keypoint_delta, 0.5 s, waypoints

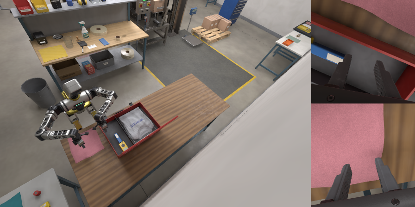R -495 1378 471, 12 98 -12, 71 -17 -68, 41. L -331 1375 638, 13 99 -11, -71 17 68, 40. Base. Camera 1512, 11 80 59, 99 -13 0

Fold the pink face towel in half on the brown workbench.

R500500499499500500499500500 L501500499 B546496406
